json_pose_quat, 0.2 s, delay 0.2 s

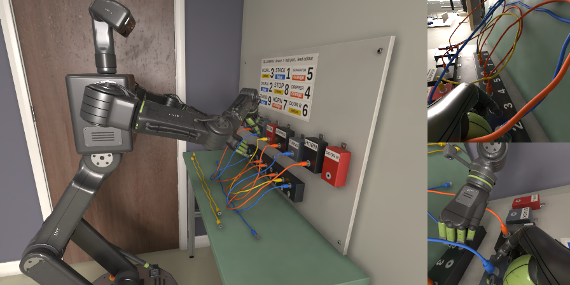R 629 102 235, 55 2 -84, -2 100 1, 11, tips 15 28 124, 16 65 125, 6 43 74, -10 41 66, -22 39 60. L 612 160 100, 81 -6 -58, 6 100 -2, 15, tips 15 -26 124, 15 -69 126, 6 -44 74, -10 -40 66, -21 -39 60. Base. Camera 176 -890 497, 23 93 -29, 97 -24 2
{"right": {"position": [0.629, 0.102, 0.235], "rotation": [0.287, -0.011, 0.958, 0.007], "gripper": 0.011, "thumb": [0.015, 0.028, 0.124], "index": [0.016, 0.065, 0.125], "middle": [0.006, 0.043, 0.074], "ring": [-0.010, 0.041, 0.066], "little": [-0.022, 0.039, 0.060]}, "left": {"position": [0.612, 0.160, 0.100], "rotation": [0.455, 0.023, 0.890, -0.024], "gripper": 0.015, "thumb": [0.015, -0.026, 0.124], "index": [0.015, -0.069, 0.126], "middle": [0.006, -0.044, 0.074], "ring": [-0.010, -0.040, 0.066], "little": [-0.021, -0.039, 0.060]}, "base": [0.000, 0.000, 0.000]}

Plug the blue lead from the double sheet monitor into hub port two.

{"right": {"position": [0.629, 0.102, 0.231], "rotation": [0.282, -0.011, 0.959, 0.003], "index": [0.015, 0.065, 0.125]}, "left": {"position": [0.614, 0.162, 0.089], "rotation": [0.548, 0.078, 0.831, -0.057], "gripper": 0.016, "index": [0.015, -0.068, 0.126], "ring": [-0.010, -0.040, 0.065], "little": [-0.021, -0.039, 0.059]}}
